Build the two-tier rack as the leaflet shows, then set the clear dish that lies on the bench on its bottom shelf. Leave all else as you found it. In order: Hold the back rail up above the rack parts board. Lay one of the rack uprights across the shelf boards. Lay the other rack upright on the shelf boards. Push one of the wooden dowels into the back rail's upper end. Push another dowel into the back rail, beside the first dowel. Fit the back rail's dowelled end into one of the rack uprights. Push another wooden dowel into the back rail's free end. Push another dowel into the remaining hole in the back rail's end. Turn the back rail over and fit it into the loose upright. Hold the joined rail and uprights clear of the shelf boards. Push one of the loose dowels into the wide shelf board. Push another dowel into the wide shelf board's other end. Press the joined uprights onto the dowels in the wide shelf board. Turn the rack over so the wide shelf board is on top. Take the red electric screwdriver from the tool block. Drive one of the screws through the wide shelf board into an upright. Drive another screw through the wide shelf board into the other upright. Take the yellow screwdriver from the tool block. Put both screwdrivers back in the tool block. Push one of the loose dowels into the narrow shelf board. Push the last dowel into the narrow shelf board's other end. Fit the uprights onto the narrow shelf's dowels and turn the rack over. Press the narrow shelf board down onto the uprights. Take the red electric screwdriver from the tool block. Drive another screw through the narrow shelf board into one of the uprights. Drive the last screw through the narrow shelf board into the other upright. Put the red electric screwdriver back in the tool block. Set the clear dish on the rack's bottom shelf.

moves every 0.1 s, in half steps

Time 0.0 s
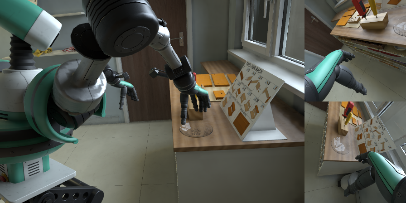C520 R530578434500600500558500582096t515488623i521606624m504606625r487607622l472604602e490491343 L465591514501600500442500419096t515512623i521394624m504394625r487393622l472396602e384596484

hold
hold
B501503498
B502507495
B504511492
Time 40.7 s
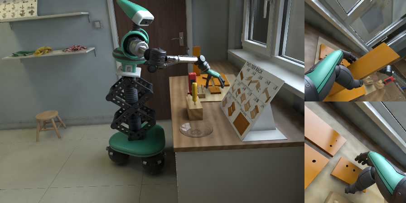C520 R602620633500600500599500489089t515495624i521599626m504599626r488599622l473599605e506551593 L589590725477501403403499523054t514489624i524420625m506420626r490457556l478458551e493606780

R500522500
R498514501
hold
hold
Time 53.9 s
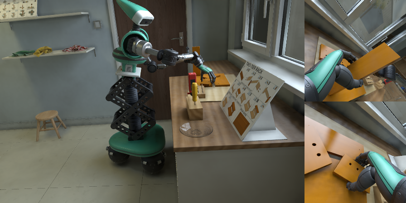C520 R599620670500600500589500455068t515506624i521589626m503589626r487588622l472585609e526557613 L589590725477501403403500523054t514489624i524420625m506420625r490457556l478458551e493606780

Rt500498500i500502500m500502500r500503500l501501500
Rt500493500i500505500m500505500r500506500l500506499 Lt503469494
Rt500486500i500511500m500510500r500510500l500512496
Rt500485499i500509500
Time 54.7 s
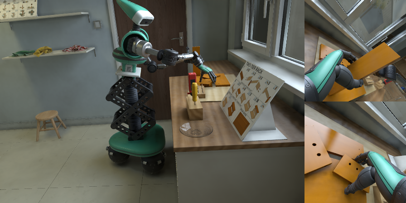C520 R599619670500600500589500455092t515493624i521600626m504599626r487600622l472599605e526557612 L589590725477501403403500523054t515489624i524420625m506420625r490457556l478458551e493606780

R498452501t500502500i500499500
R498448501
R500450500
R500456500
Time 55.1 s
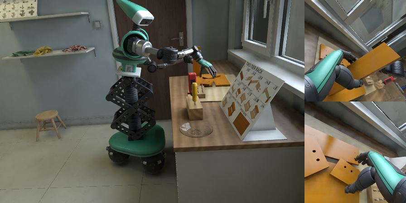C520 R598608670500600500589500455089t515495624i521599626m504599626r487600622l472599605e526554611 L589590725477501403403500523054t515489624i524420625m506420625r490457556l478458551e493606780

R500472500e502484496
hold
hold
hold
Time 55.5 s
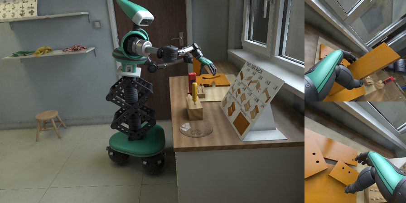C520 R599605670500600500589500455089t515495624i521599626m504599626r487600622l472599605e526552611 L589590725477501403403500523054t515489624i524420625m506420625r490457556l478458551e493606780

hold
hold
hold
hold
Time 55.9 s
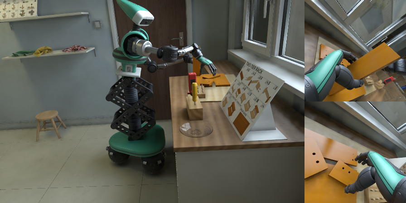C520 R599605670500600500589500455089t515495624i521599626m504599626r487600622l472599605e526552611 L589590725477501403403500523054t515489624i524420625m506420625r490457556l478458551e493606780

hold
hold
hold
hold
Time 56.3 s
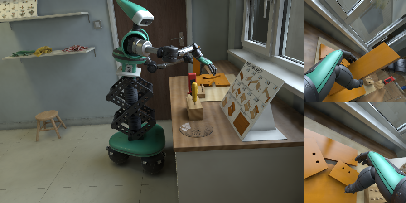C520 R599605670500600500589500455089t515495624i521599626m504599626r487600622l472599605e526552611 L589590725477501403403500523054t515489624i524420625m506420625r490457556l478458551e493606780

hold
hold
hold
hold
